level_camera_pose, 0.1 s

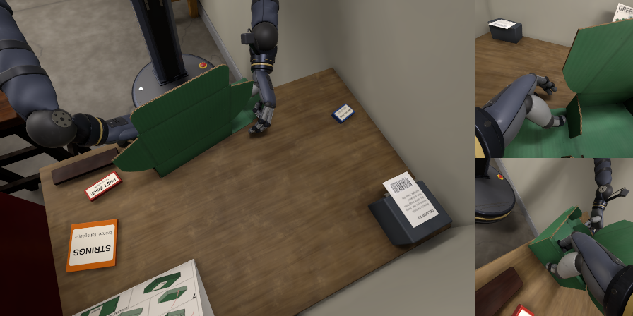R -218 596 284, 18 97 -15, 65 0 76, 5, tips 16 34 125, 23 56 125, 6 52 124, -10 43 54, -22 42 51. L 48 591 366, -56 66 -50, -67 -1 74, 58, tips 15 -10 125, 23 -83 125, 7 -83 126, -10 -40 66, -21 -39 59. Base. Camera 631, 4 92 39, 100 -5 0
R445649321518597485565500576005t500500500i500500500m500500500r500500500l500500500 L512648342444566450433499574058t500500500i500500500m500500500r500500500l500500500 B500500500

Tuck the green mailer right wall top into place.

R445651321518597486565499576000t501518494i499494498m500495498r500500502l500500501 L513647346451572451428500570068t500504500i500496500m500494500
